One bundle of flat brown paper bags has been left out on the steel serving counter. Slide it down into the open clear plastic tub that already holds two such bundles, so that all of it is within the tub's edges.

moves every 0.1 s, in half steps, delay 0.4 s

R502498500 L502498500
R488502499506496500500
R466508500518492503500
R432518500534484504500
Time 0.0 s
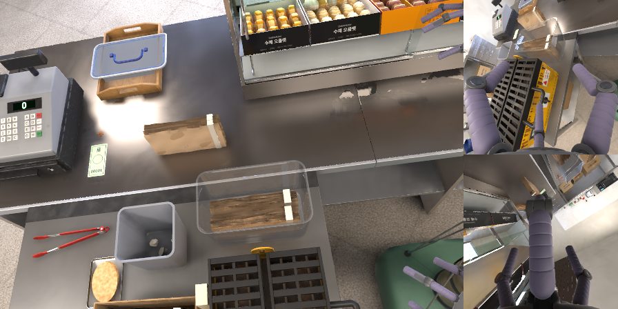C560 R589678417416554495498488401102e656575372 L559702286440549563578520560102e628593230

R402528502548476505500
R376536502560470506500
R356542503570466507500
R346548502574464505500
R342550500578464505500
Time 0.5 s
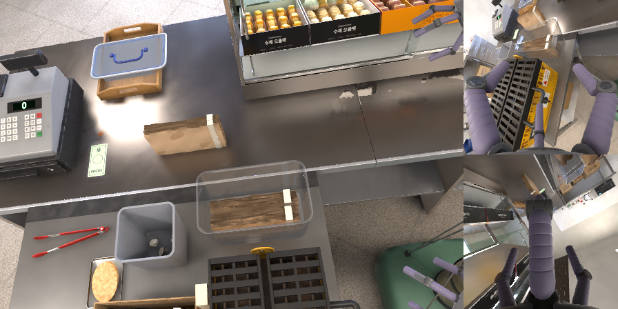C560 R582680417415553496504499400102e656576374 L559702286440549563578520560102e628593230

R340552498578464503500
R340552498580464503500
R342554498580466503500
R342554500580466501500
R344558500578466501500
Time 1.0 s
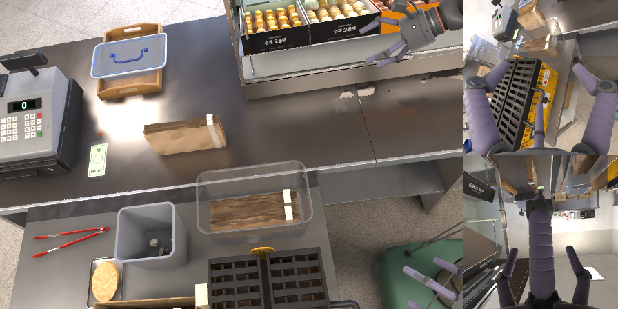C560 R556689418414552500524539411102e650587386 L559702286440549562578520560102e628593230

R344558500578466499500
R346564500578468499500e396618503
R348566500578468497500
R354570501574470497500
R362570501568472496500
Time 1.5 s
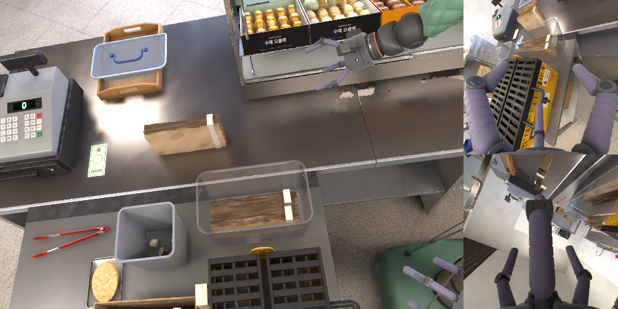C560 R521701418413549506542580456102e634607392 L559702286440549562578520560102e629593230

R371568504562476498500
R383568506554480498500
R391568507548482497500
R397568509542486497500e416616491
R403570512538488498500e416608497
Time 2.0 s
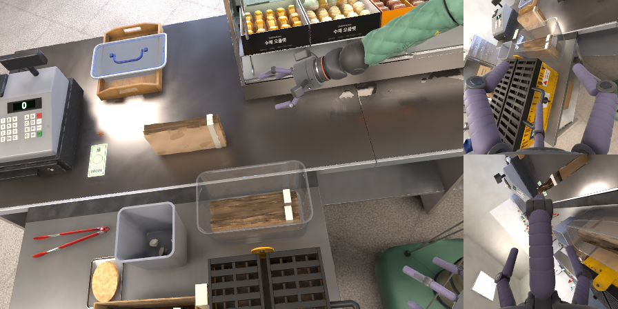C560 R494713419412547510547588504102e613630393 L559702286440549562578520560102e628593230

R417562511532490498500e422590501
R435552512524494500500e438576500
R459532507516496499500e458552499
Re476534498 L504496498
hold
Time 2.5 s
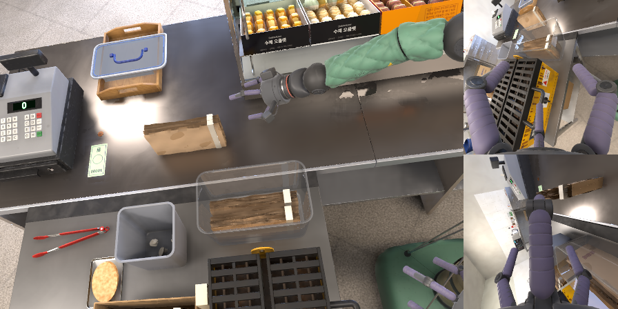C560 R470729421412545515547579540102e596652391 L559702286440549562578520560102e629593230

hold
hold
R502496500
hold
L502498498
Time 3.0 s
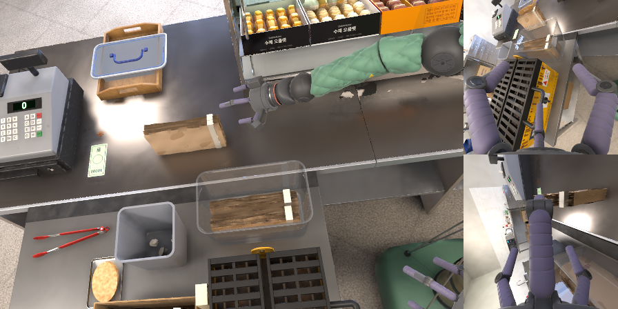C560 R463735422412544516546575548102e588662391 L559702286440549562578520560102e629593230

R504492500
hold
hold
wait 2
R502498498 L502502498
R502510498e498520500 L502514498e494518500
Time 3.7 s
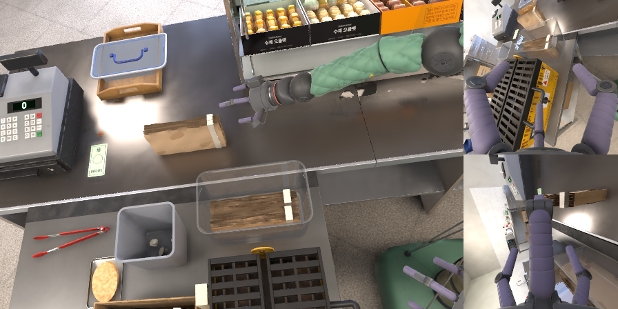C560 R463735422412544516546575548102e588662391 L559702286440549563578520560102e629593230

R502528498e498536500 L502530498e496536500
R504548498e498556500 L502550500e496554500
R504564498e496570500 L504564500e494566500
R502568500e496576500 L504572500e488574497
R502568500e496576500 L502570498e488572497
R502562500e496570500 L502562498e494566500
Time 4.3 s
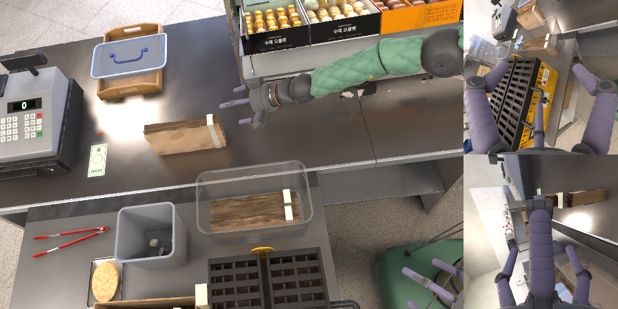C560 R463737422412544516546575548102e588663391 L559705285440549562578520560102e629595230

R502554498e498562500 L502554498e496560500
R504554498e498562500 L502554498e498560500
R504556498e498564500 L504558498e496562500
R502556498e498564500 L502558500e496562500
R502550498e498558500 L502550500e502556502
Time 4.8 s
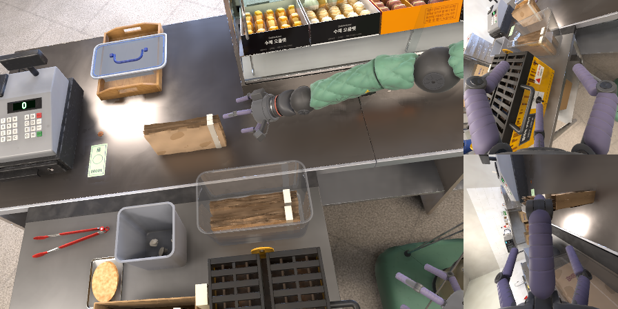C560 R463751422412544516546575548102e588677391 L559719286440549563578520560102e627608230

R502534498e498546500 L502536500e506544502
R502518498 Le504528502
hold
L502500498
hold
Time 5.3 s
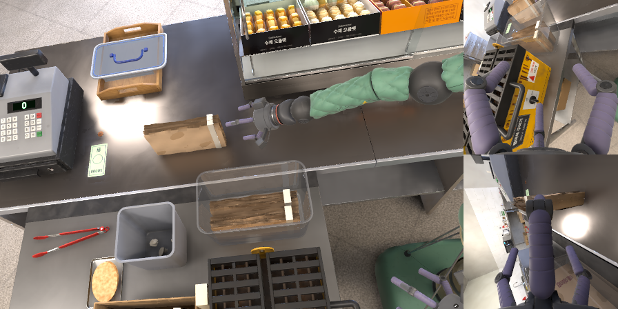C560 R463762422412544516546575548102e588688391 L559730286440549563578520560102e628619230

hold
hold
R500498500
R484506503
R464516506
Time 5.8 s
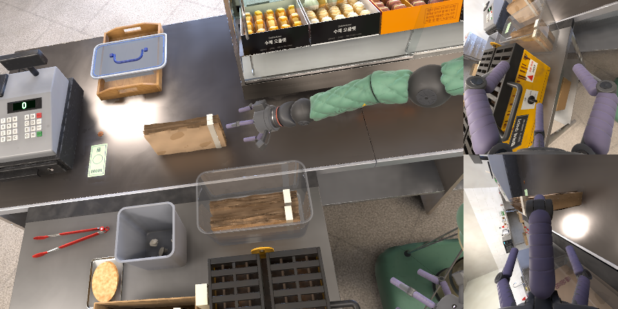C560 R463764422412544516546575548102e588691391 L559732286440549563578520560102e629622230

R439528510
R425536513500500502500
R423536515
R429534515
R441528514
R453520513
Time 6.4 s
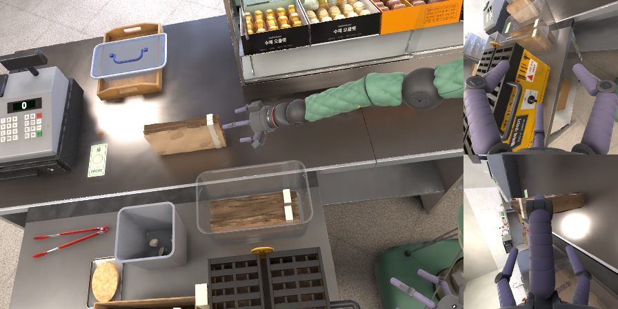C560 R458767423412544516546575548102e584695392 L559732286440549562578520560102e629622230

R463514510500502500460
R476508506500502500460
R488504501500500500460
hold
R504496498500500500460
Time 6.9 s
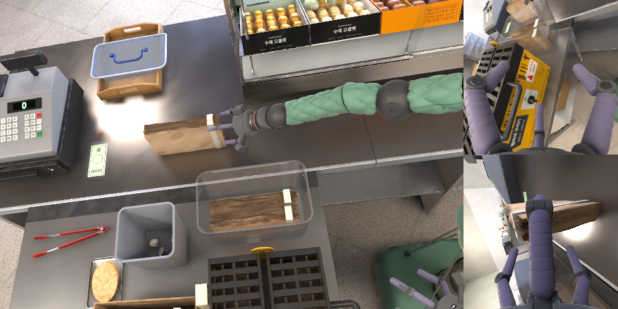C560 R444774426411544516546575548102e572706393 L559732286440549562578520560102e629622230

R506494498500500500460
R506494498500500500473
L502498498
hold
hold
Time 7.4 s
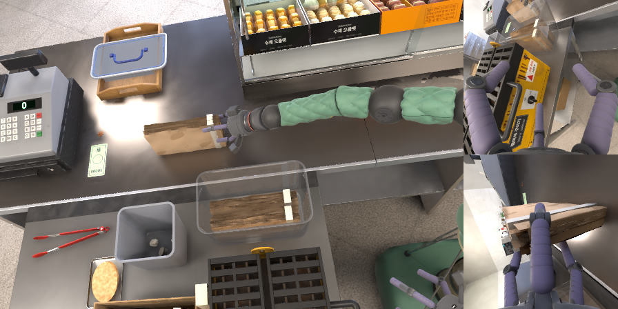C560 R440776428412544516546575547068e569710393 L559732286440549562578520560102e629622230

hold
R504494496500500500496
hold
hold
hold
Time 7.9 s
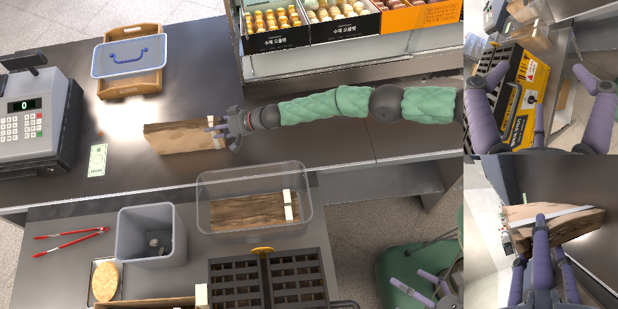C560 R440775428412544516546575547044e569709394 L559732286440549563578520560102e629622230

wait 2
R518494497
R534492500
R548490501
R564490502e546476501
R574492501e554480498
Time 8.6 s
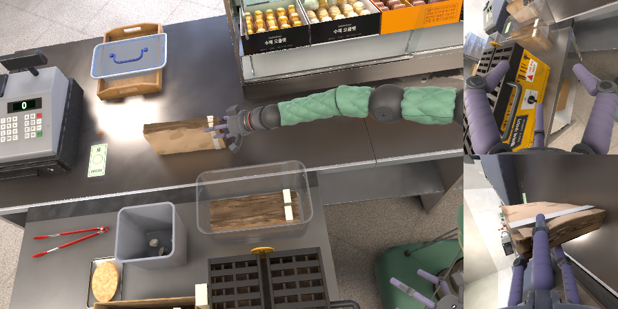C560 R440775428412544516546575547043e569709394 L559732286440549563578520560102e629622230

R586496502e564474498
R602498501500500500500e570464503
R618498502e578452507
R632498503e584446509
R640500505e587440512
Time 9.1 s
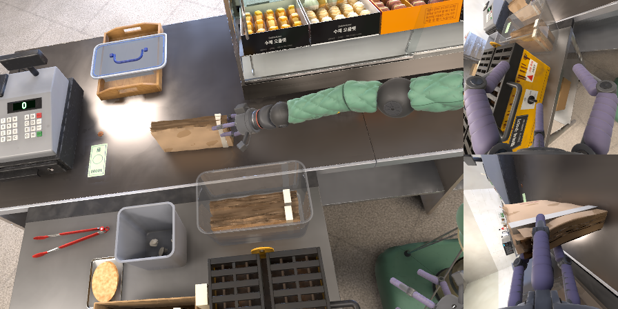C560 R448774428412544516546575547043e575705394 L559732286440549563578520560102e629622230

R634500503500500500500e579444511
R624502504
R602504501
R578504501
R550504499
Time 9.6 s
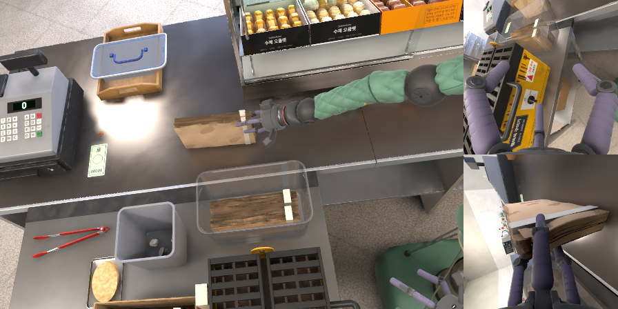C560 R468774429412544517546575547043e591695396 L559732286440549563578520560102e629623230

hold
hold
hold
hold
hold
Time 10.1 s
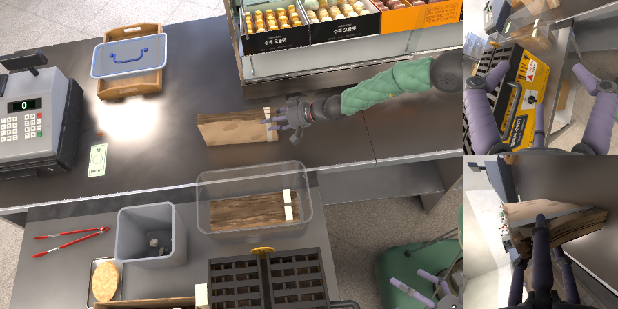C560 R489775430412544517546575547043e602687397 L559732286440549563578520560102e628623230

R502496498500500500540
R502496498500500500540
R502496498500500500540
R502496498500500500540
R502496498500500500537
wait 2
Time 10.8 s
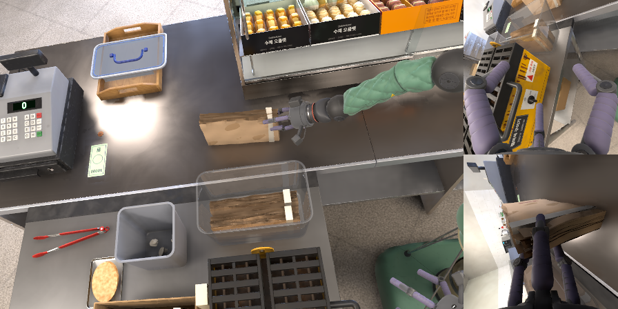C560 R491775430412544517546575547044e603687397 L559732286440549563578520560102e629623230

hold
R504492498500500502504
R512480495
R521460491500500500506
R531434488500498498500
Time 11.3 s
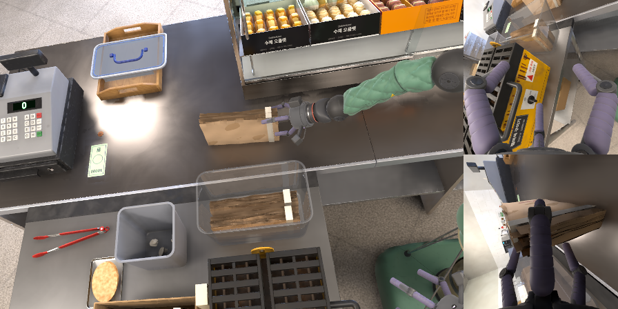C560 R491775430412544517546575547090e603687397 L559732286440549563578520560102e629623230

R533412488500494494500
R517410491497490486500
R494420496495486478500
R476434500494484472500
R468442504494484472500e455412543
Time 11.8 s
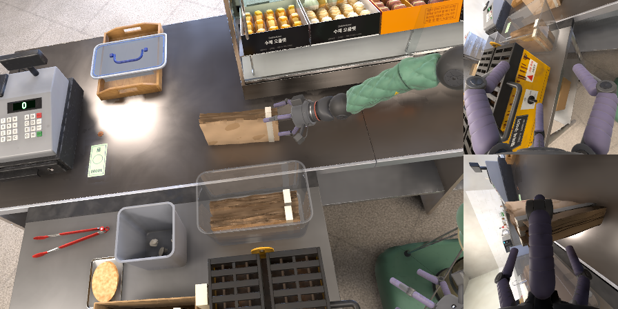C560 R493771429412544516546575547102e605683397 L559732286440549563578520560102e628623230

R472456504496488476500
R476470502497492480500
R480482501497494484500
R478488499497496486500
R478490499499496488500
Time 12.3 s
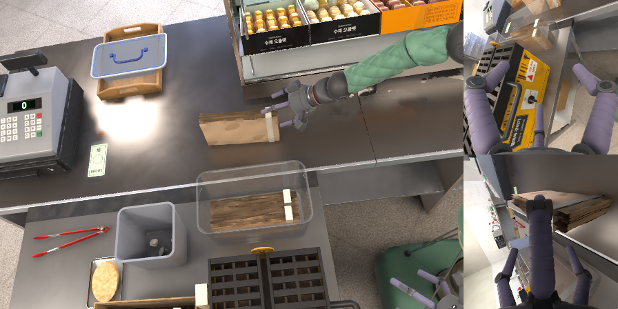C560 R492757429417556508552570549102e604665401 L559732286440549563578520560102e628623230

R478490501499496488500
R478488501499496488500
R478488499499496488500
R476488498499496488500
R476488498499496488500
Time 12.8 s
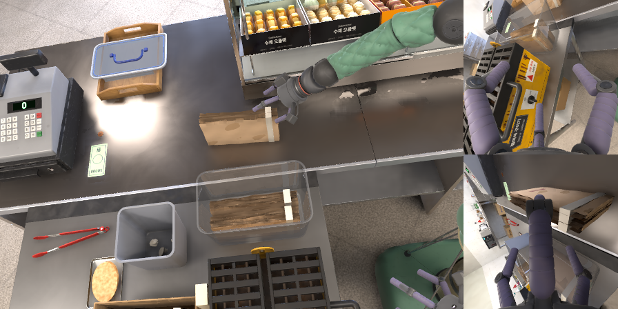C560 R487753429424565503558565550102e596656407 L559732286440549562578520560102e628623230

R478490501499496488500
R472496500499496488500
R462504500499498488500
R454510499499498486500
R452518501501498488500
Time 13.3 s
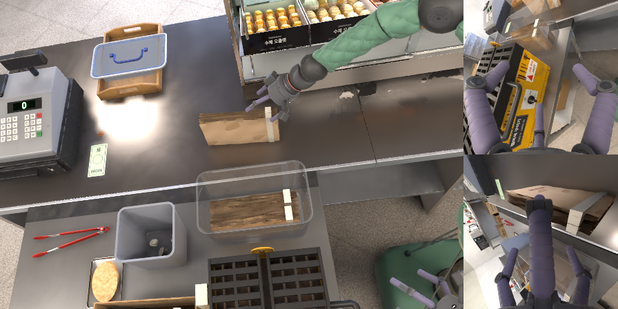C560 R482752429430572500561560551102e588651411 L559732286440549562578520560102e628622230

R456522503
R466520502
R480512499500500498500
hold
hold
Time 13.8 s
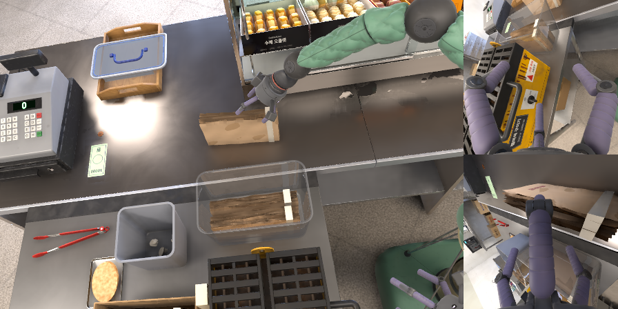C560 R474754429437577497565555552102e582657409 L559732286440549562578520560102e628622230

hold
hold
hold
hold
R502496496
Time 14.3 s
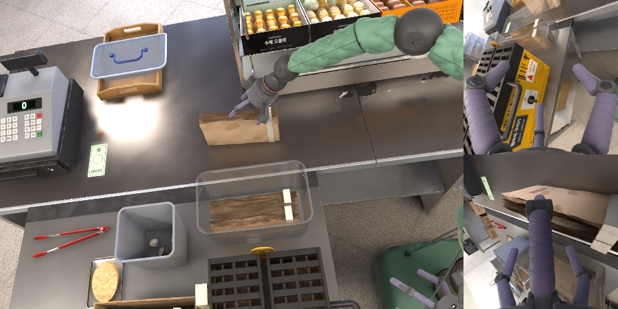C560 R469757429438579497566553553102e579663408 L559732286440549563578520560102e629622230

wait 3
R494510498500502500500
R486526499500504500497
R476548498500506500500
R470560500500508502490
R472564502
R476560506502504502485
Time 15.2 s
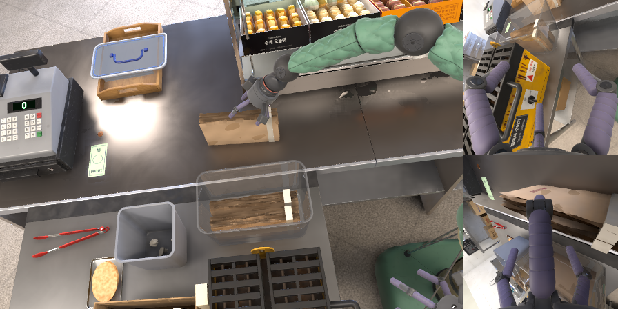C560 R469757429438579498566553552102e578664408 L559732286440549563578520560102e628622230

R483550509502502500500
R488540507502502500460
R494526504500502500460
R498512500500500500460
R502502500500500502471
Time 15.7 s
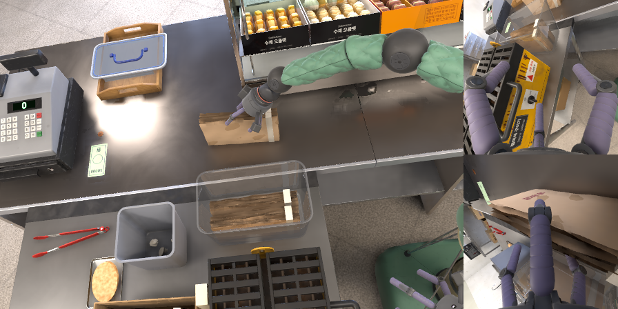C560 R463769430438579500568554550087e574677406 L559732286440549562578520560102e629622230

hold
hold
R502496498500500500500
R502496498500500500494
hold
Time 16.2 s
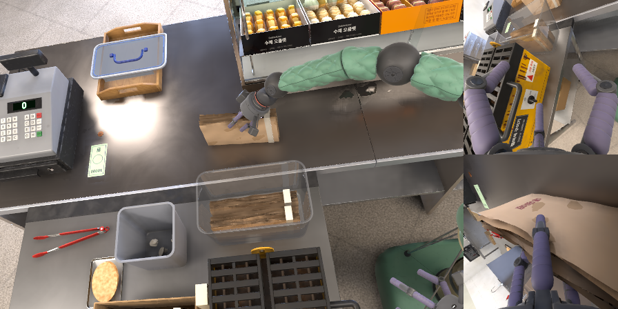C560 R461774431438579500569554549040e572685405 L559732286440549562578520560102e629622230

hold
R502476498
R502452496
R503416492
R505388484
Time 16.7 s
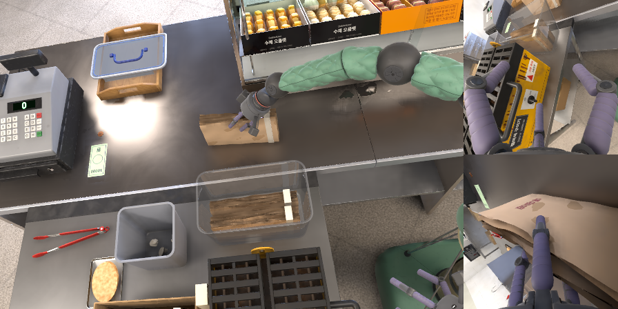C560 R462774431438578500568554549038e572685405 L559732286440549563578520560102e628622230

R508368468
R511358451500498498500
R514358433
R517362419500496498500
R518366411
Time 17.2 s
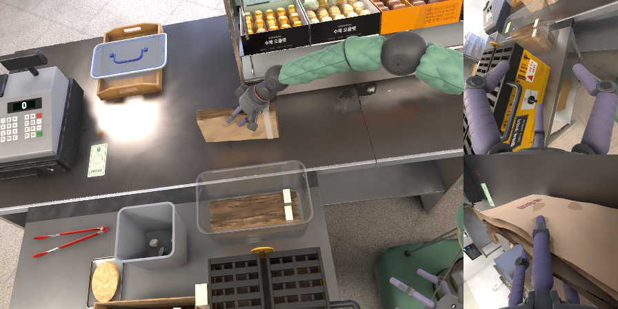C560 R462763430438578501568554549037e573676405 L559732286440549563578520560102e629622230

R518368407500496500500
R518372401
R519378395500496500500
R522392383500496500500
R522410373500496500500
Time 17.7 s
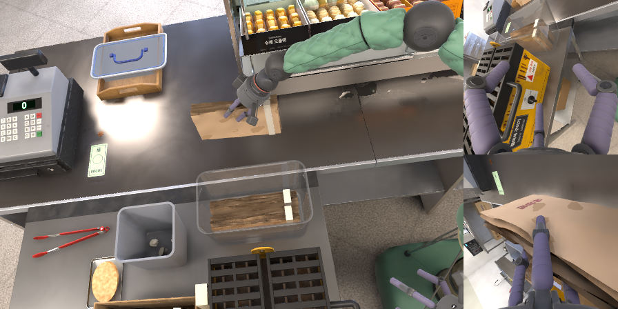C560 R464736416438579500568554550037e579652401 L559732286440549563578520560102e628622230

R525442361500494500500
R525472357
R525502365
R522522381500496500500
R516534409
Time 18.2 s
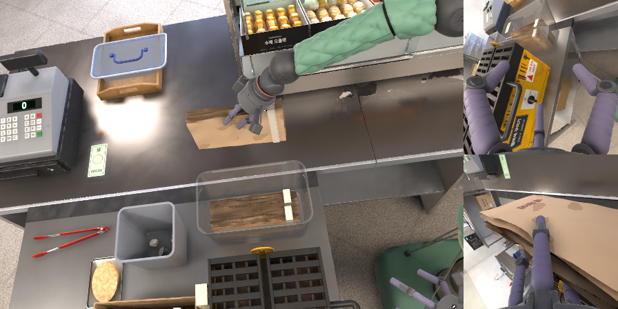C560 R467715394438578498566554552037e586635392 L559732286440549563578520560102e628622230

R512536437
R508524462
R507512482
hold
hold
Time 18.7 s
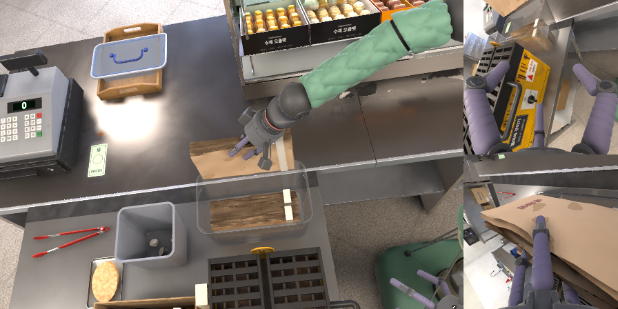C560 R471716372438579497565553554037e587629383 L559732285440549563578520560102e628622230

hold
hold
hold
R502496500
R502496502
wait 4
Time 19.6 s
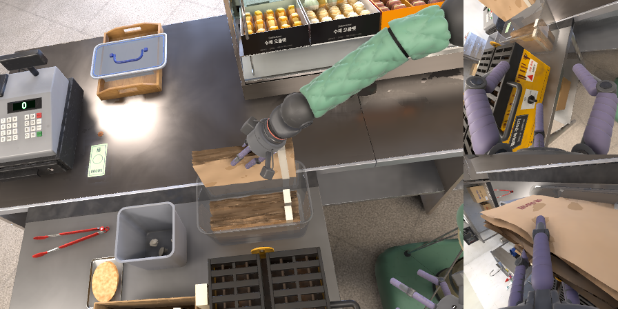C560 R472720367438579497565554554037e586630382 L559732285440549563578520560102e629622230

R502516502
R502538504
R504566506
R502582506
R502592502
R502598500
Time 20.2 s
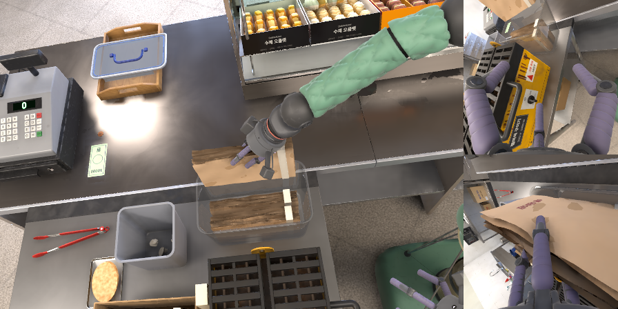C560 R472721368438578497565554554037e586630382 L559732285440549563578520560102e628622230

R504600494
R504600494
R505602492
R503602492
R503598490
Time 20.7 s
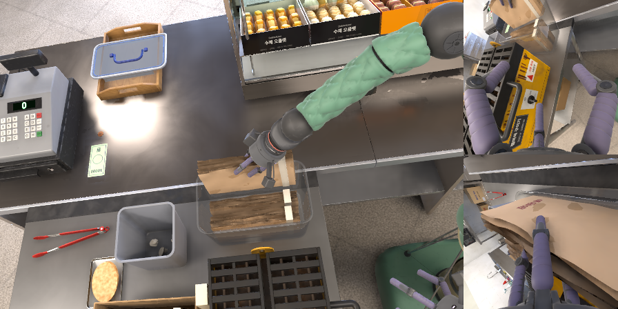C560 R471738368438579497565553554037e580638383 L559732286440549563578520560102e628622230

R505590492
R505572492
R504556494
R504540494
R504534496
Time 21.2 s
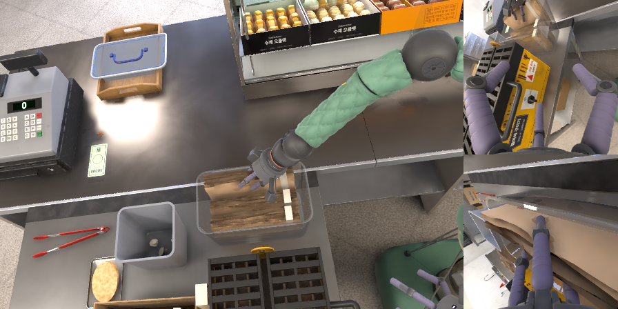C560 R471759367438579496565553554037e575652381 L559732286440549563578520560102e629622230

R504532496
R502530496
R502520496
hold
hold
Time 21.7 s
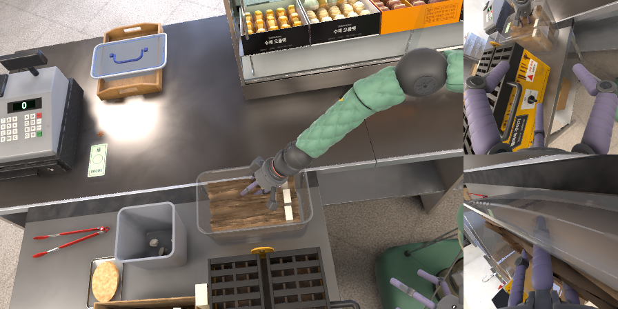C560 R472770366438579496565553554037e574663380 L559732285440549563578520560102e629622230

R504498500
hold
hold
hold
R502498498500500500518
hold
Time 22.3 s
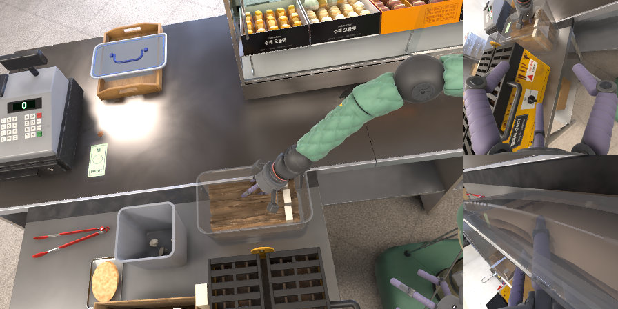C560 R472773365438578497565554554037e573666379 L559732285440549563578520560102e628622230

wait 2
R504498500
hold
R504486500
R502468500
R502446500
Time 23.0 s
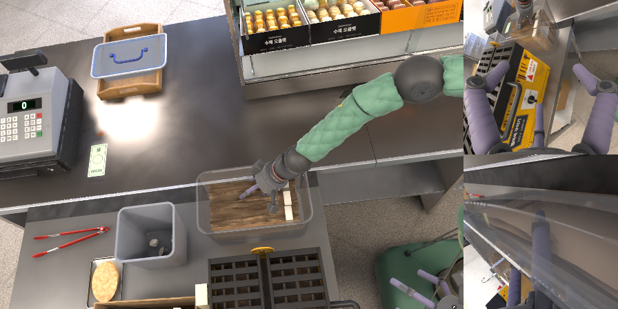C560 R472774365438579496565554554055e573667379 L559732285440549563578520560102e628622230

R502428500
R506416500
R510408499e507420510
R518394499500500500503
R530382500
